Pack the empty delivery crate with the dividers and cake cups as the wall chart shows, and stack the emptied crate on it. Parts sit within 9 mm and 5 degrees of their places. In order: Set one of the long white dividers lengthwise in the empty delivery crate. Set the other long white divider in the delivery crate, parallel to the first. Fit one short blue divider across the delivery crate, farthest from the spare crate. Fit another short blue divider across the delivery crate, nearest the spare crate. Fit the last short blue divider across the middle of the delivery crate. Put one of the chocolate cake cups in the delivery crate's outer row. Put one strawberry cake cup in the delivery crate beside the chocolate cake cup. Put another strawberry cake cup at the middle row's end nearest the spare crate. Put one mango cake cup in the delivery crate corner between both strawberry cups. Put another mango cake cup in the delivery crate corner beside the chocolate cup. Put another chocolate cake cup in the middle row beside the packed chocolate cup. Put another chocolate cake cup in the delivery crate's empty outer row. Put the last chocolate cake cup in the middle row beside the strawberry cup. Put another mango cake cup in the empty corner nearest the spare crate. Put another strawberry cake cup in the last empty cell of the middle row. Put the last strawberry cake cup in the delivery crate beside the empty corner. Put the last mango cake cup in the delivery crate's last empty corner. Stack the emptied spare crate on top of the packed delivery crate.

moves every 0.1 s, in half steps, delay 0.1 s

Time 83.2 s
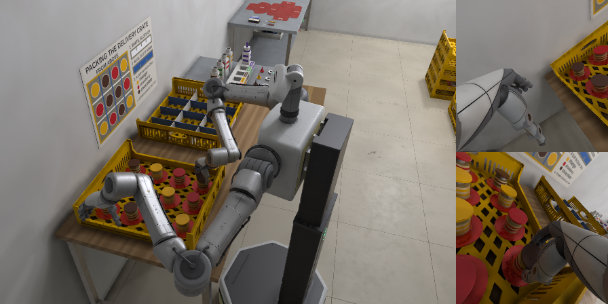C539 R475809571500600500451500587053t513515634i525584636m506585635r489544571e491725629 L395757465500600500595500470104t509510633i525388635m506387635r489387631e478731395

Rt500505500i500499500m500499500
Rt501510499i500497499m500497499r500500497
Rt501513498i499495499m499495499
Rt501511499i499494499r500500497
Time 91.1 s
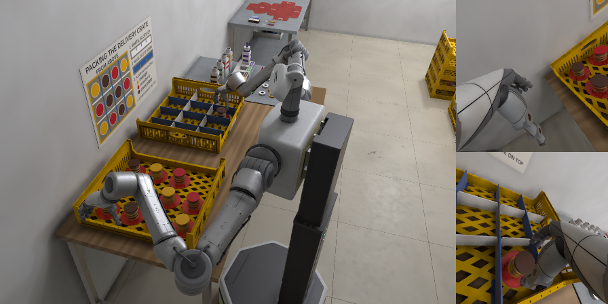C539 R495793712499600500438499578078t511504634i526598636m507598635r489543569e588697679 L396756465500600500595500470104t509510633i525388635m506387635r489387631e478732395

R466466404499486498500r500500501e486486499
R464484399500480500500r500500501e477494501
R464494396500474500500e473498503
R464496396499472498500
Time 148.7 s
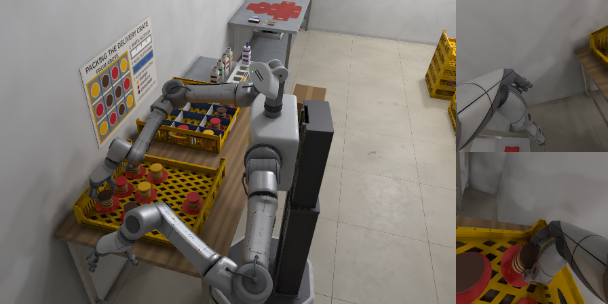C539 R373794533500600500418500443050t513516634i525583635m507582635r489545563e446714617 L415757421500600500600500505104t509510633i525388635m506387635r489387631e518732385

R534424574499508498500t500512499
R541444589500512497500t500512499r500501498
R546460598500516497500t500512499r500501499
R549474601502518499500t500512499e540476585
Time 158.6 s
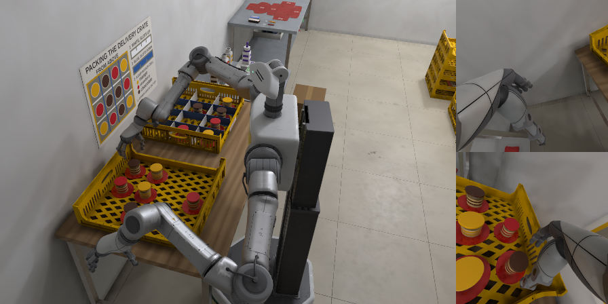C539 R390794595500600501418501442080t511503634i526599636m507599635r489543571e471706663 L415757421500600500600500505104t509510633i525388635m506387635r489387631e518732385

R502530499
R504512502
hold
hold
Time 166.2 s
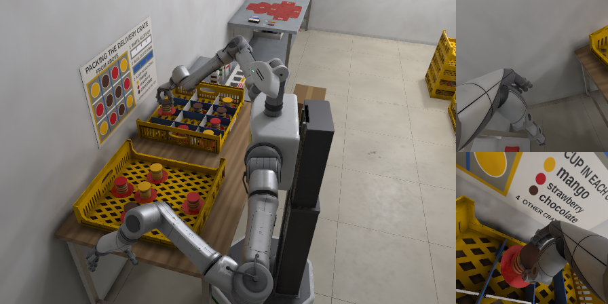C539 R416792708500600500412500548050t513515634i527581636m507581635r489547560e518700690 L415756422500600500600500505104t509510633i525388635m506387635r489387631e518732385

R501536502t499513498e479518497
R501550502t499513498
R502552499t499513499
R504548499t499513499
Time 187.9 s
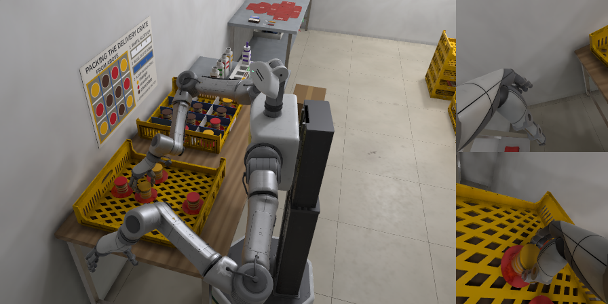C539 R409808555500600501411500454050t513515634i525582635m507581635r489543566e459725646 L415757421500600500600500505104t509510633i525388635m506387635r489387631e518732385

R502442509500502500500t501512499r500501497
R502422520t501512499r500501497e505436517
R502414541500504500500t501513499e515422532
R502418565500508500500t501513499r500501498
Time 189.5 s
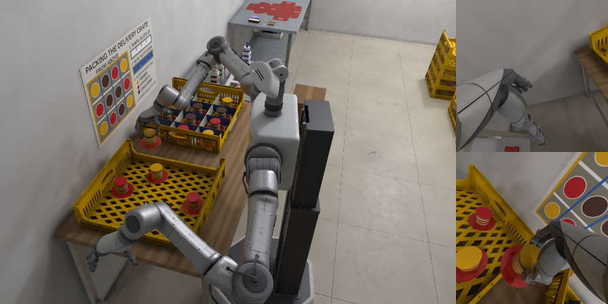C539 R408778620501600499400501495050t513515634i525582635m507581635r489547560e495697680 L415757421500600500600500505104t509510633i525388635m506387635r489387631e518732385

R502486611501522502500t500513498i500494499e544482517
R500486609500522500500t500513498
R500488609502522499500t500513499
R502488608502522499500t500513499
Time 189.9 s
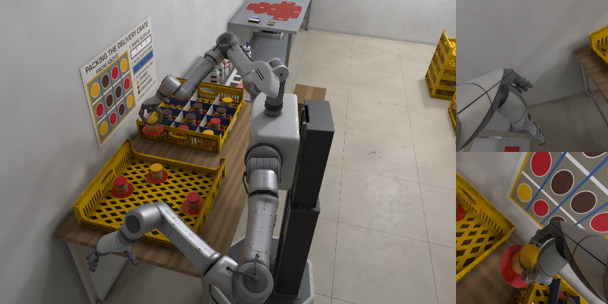C539 R408775646500600499401501513050t513515634i526581635m507581635r489547560e508693685 L415757421500600500600500505104t509510633i525388635m506387635r489387631e518732385

R500488606501522502500t500513499
R500492606501522502500t500513499
R501512601501518502500t500513499e511502504
R501538589500514500500t500513499e498512501
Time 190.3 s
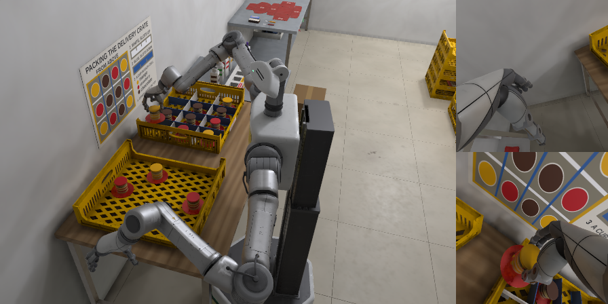C539 R408774669500600499404500529050t513515634i526581635m507581635r489547560e513693687 L415756421500600500600500505104t509510633i525388635m506387635r489387631e518732385

R502562557500510500500t500513498e484528500
R503576524503508500500t500513498e479538500
R502562506t500513498
R503542500t500513499
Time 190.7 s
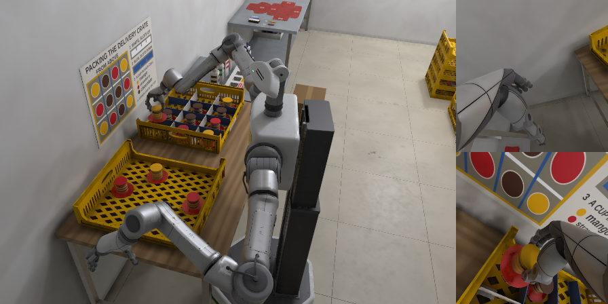C539 R408788680501600500407501535050t513515634i526581635m507581635r489547560e510699687 L415756422500600500600500505104t509510633i525388635m506387635r489387631e518732385

R502518499t500513499
Rt500513499
Rt500513499
Rt500513499
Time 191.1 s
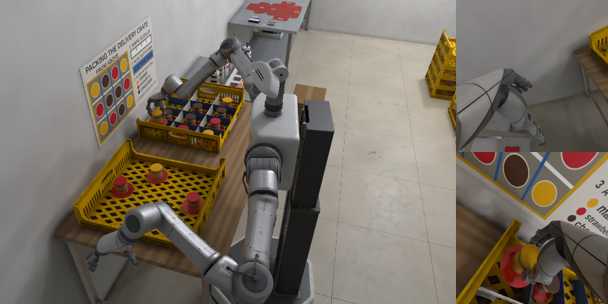C539 R408792680500600500407500536050t513515634i526581635m507581635r489547560e510700687 L415756422500600500600500505104t509510633i525388635m506387635r489387631e518732385

Rt500513499
Rt500513498
R503498497t501513498
Rt501513498
Rt501513499
Rt501513499
Rt501513499
Rt501513499
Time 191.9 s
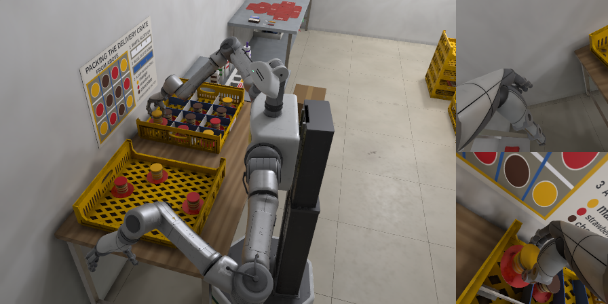C539 R408792679500600500407500535050t513515634i526581635m507581635r489547560e510700687 L415756422500600500600500505104t509510633i525388635m506387635r489387631e518732385

R501504502t501513499
R500512503498500501500t501513499
R500528503t501513499
R500544500t501513499
R503552500t501513499
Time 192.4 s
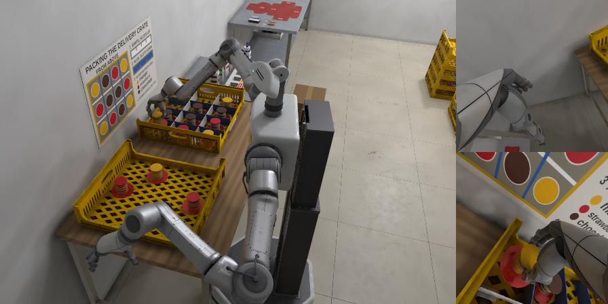C539 R408796680500600500406500535050t513515634i526581635m507581635r489547560e508704687 L415756421500600500600500505104t509510633i525388635m506387635r489387631e518732385

R503550500t501513498
R502542499t501513498
R502530499t501513498
R503516500t501513499
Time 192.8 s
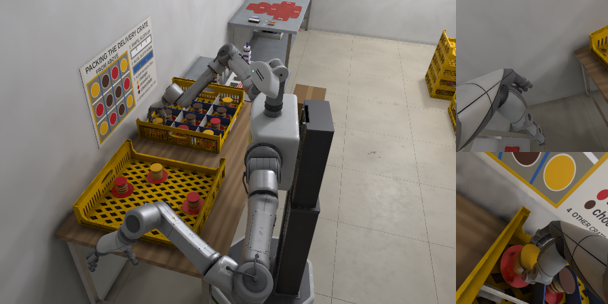C539 R408807680500600500406500535050t513515634i526581635m507581635r489547560e506711687 L415756422500600500600500505104t509510633i525388635m506387635r489387631e518732385

R503504500t501513499
Rt501513499
Rt501513499
Rt501513499
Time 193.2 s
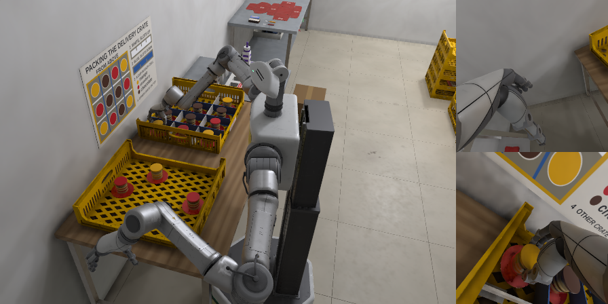C539 R408808680500600500407500535050t513515634i526581635m507581635r489547560e506711687 L415756422500600500600500505104t509510633i525388635m506387635r489387631e518732385

R501500502t500506500i499497500m500497500
Rt500500499i500500501m500499500
Rt500499500i500501500m500501500
hold
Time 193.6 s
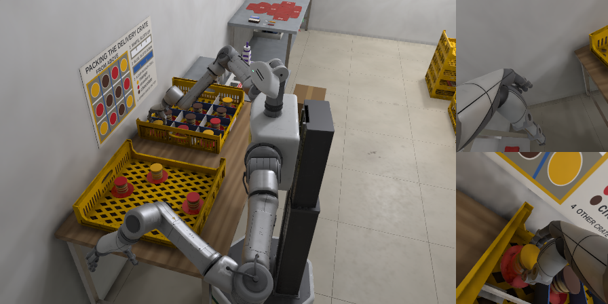C539 R408809680500600500406500535053t512512634i526582636m507582636r489547560e506712687 L415756421500600500600500505104t509510633i525388635m506387635r489387631e518732385

R502500499t500500501i500501499m500501500
Rt500499500i500502500m500502500
R503490500t499496500i500505500m500505500
R503474500t499494499i500510500m500510499r500498505e499476498
R502450499t499492500i500512500m500512500e502462499
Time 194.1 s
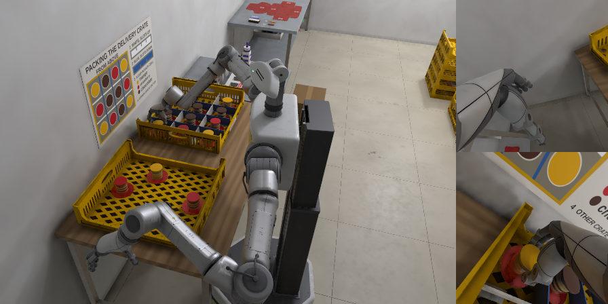C539 R408807680500600500407500535062t512509634i526588635m507587635r489546561e506710687 L415756422500600500600500505104t509510633i525388635m506387635r489387631e518732385

R499428493t499492500i500511500m500511500r500499506
R497416476500496500500t499496500m500507500r500499506
R492414454500492500500r500499505
R486426430499488498500t500501500r500499504
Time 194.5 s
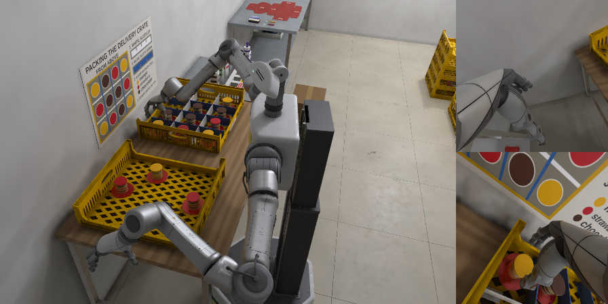C539 R406790675499600500406499533080t511502634i526598635m507598635r489544569e509700687 L415756422500600500600500505104t509510633i525388635m506387635r489387631e518732385

R482448410499482498500r500499502
R477470398502476499500e461488483
R477486395500472500500e453496480
R477494392500472500500e448502477
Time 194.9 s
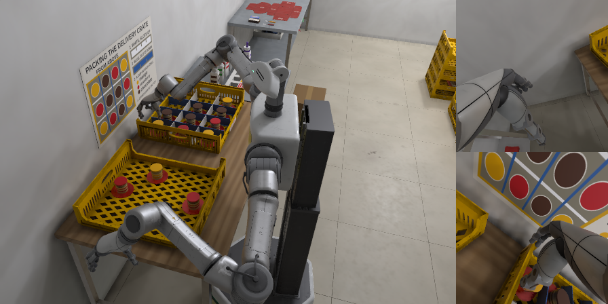C539 R402783654500600500401500517079t511503634i526599635m507599635r489543571e502697684 L415756421500600500600500505104t509510633i525388635m506387635r489387631e518732385

R479498391500472500500e445506474
R477500392500472500500e442508471
R478500394497472500500e443506468
R478498394497472500500e443504465
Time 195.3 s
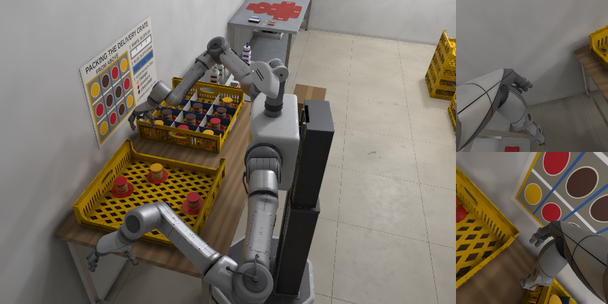C539 R397783633500600500400500499079t511503634i526599635m507599635r489543571e494698679 L415757421500600500600500505104t509510633i525388635m506387635r489387631e518732385

R478498394498472501500e442504461
R477498392498472501500
R477498392500472500500
R477500395500472500500
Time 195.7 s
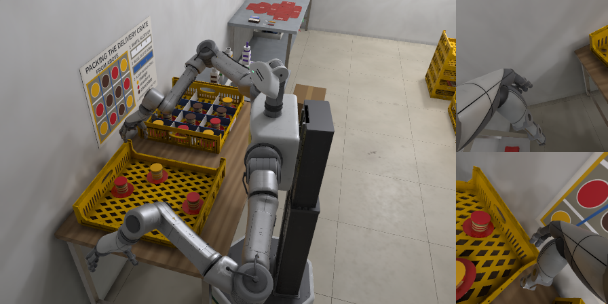C539 R391783607501600500403501475079t511503634i526599635m507599635r489543571e478699669 L415757421500600500600500505104t509510633i525388635m506387635r489387631e518732385

R478498394498472501500
R478498394498472501500e440496435
R478498394498472501500
R477504395498474501500
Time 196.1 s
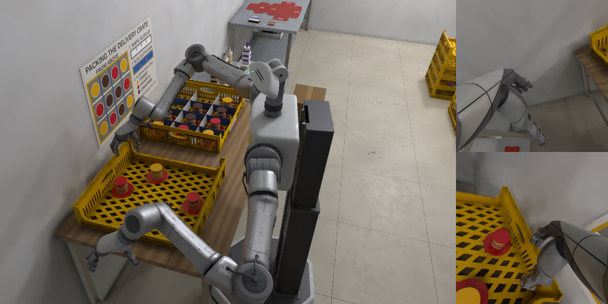C539 R386783584501600500411500455079t511503634i526599635m507599635r489543571e465698655 L415757421500600500600500505104t509510633i525388635m506387635r489387631e518732385

R480518398498476501500
R483536414500482500500
R488556436501488502500
R493560461500494503500e477552465
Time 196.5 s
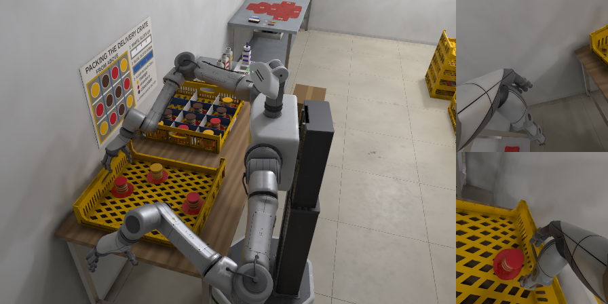C539 R382791565501600501418501443079t511503634i526599635m507599635r489543571e456704641 L415757421500600500600500505104t509510633i525388635m506387635r489387631e518732385

R500548484e487540479
R502530499498500501500e495528491
hold
hold
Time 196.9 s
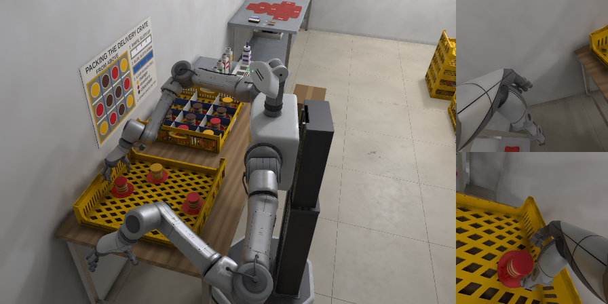C539 R381798562500600500418500442079t511503634i526599635m507599635r489543571e454710639 L415757421500600500600500505104t509510633i525388635m506387635r489387631e518732385

hold
hold
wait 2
R504498505
hold
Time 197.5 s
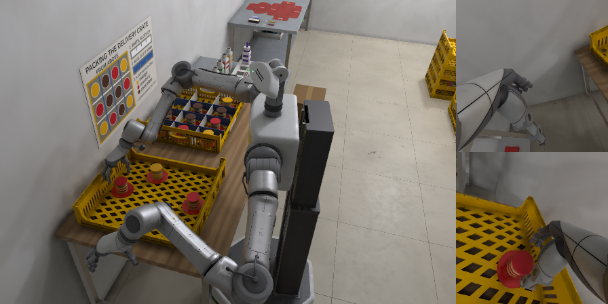C539 R381798563500600500418500442079t511503634i526599635m507599635r489543571e454710639 L415757421500600500600500505104t509510633i525388635m506387635r489387631e518732385

hold
hold
R503510500t500503500i499496500m500496500
R503522500t501504500i499495500m500495500
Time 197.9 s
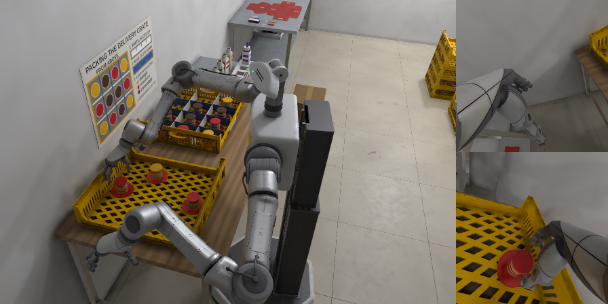C539 R381798563500600500418500442079t511503634i526599635m507599635r489543571e454710639 L415757421500600500600500505104t509510633i525388635m506387635r489387631e518732385

R503534500t501504500i500495500m500495500
R503540500t501504500i500495500m500495500
R503536500t501504500i500495500m500495500
R503526500t501504500i500495500m500495500
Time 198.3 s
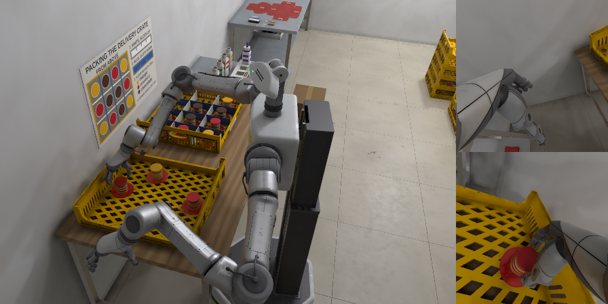C539 R381807563500600500418500442066t512509634i525591635m507591635r489543571e454718638 L415757421500600500600500505104t509510633i525388635m506387635r489387631e518732385

R501512502t501504500i500495500m500495500
Rt501505500i500495500m500495500
Rt501505500i500495500m500495500
Rt501504500i500495500m500495500
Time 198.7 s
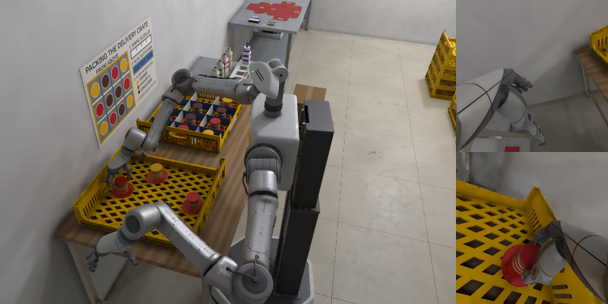C539 R381809563500600500418500442055t513514634i525585635m507585635r489543571e454720638 L415757421500600500600500505104t509510633i525388635m506387635r489387631e518732385

Rt501504500i500495500m500495500
Rt500501500i500499500m500499500
Rt500506500i500499500m500499500r500500499
Rt501511499i500497499m500497499r500500497
Rt501513499i499495500m500495499
Rt501511499r500500497
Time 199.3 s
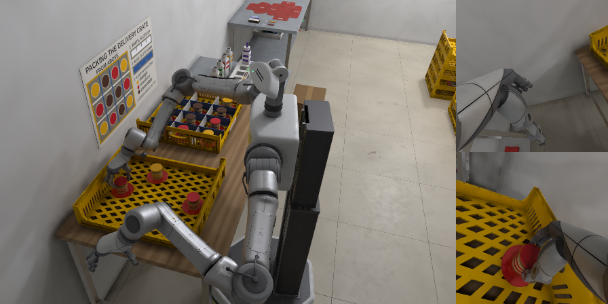C539 R381809563500600500418500442051t513516634i526583635m507583635r489543569e454720638 L415757421500600500600500505104t509510633i525388635m506387635r489387631e518732385

R503496500t501512498i499493499m500493498r500500497
R504482502t501512499r500500497
R503464503t501512499r500500497
R504438507t501512499m500494499r500501497e500448506 Le496502501
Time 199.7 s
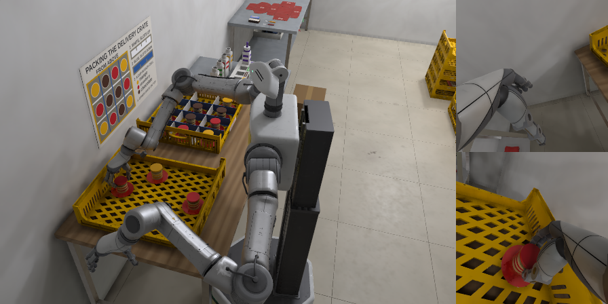C539 R381805563500600500418500442051t513516634i526583635m507582635r489543565e454717639 L415757421500600500600500505104t509510633i525388635m506387635r489387631e518732385

R509418513t501513498r500501497e505428512
R518408532500504500500t501513498r500501497e517424528
R527410551500506500500t501513499e529426541
R534424572500510500500t501512499r500501498
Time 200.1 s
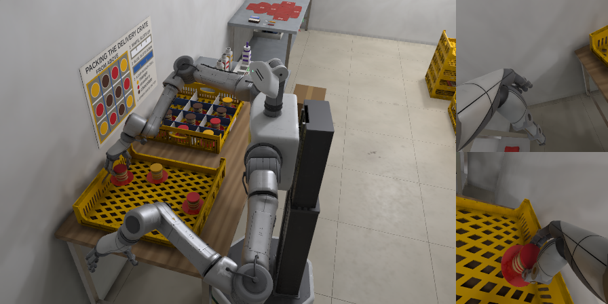C539 R383790567499600500417500444051t513516634i526583635m507583635r489545562e456706643 L415757421500600500600500505104t509510633i525388635m506387635r489387631e518732385

R541440586499514498500t501512499
R546462595500516497500t501513499r500502499
R548476599502520499500t501513499
R547488602500522500500t501513499e565490565
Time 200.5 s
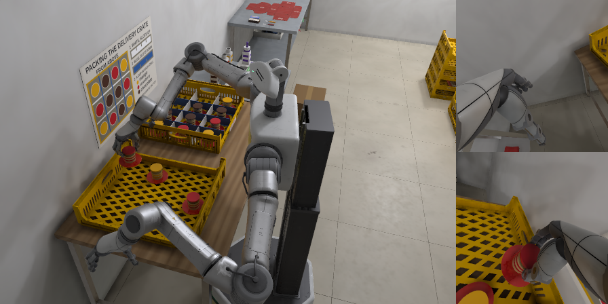C539 R393778588499600500411499455051t513516634i526583635m507583635r489547560e472696662 L415757421500600500600500505104t509510633i525388635m506387635r489387631e518732385

R549494604499524498500t500513498
R549496604500526497500t500513498
R549496604502526499500t500513498
R549496604500526500500t500512498
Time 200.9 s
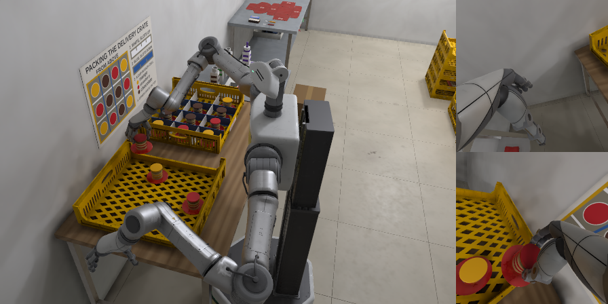C539 R401777607500600500405499470051t513516634i526583635m507583635r489547560e484695672 L415757421500600500600500505104t509510633i525388635m506387635r489387631e518732385

R547496602499526498500t500512499e574490542
R547496602500526497500t500513499e574484536
R547496602502526499500t500513499e573488532
R549496601502526499500t500513499
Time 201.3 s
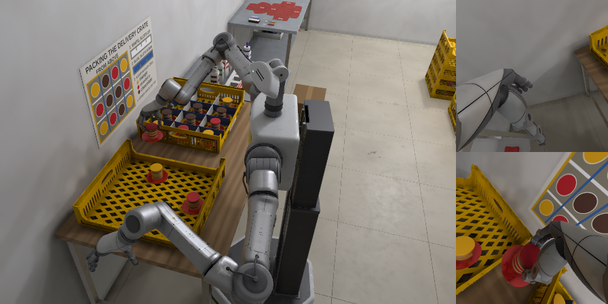C539 R411776629500600499401500489051t513516634i526583635m507582635r489547560e501693682 L415757421500600500600500505104t509510633i525388635m506387635r489387631e518732385

R549496601500526500500t500513498
R549496601500526500500t500513498
R547494602500526500500t500513498
R546494601502526499500t500513499
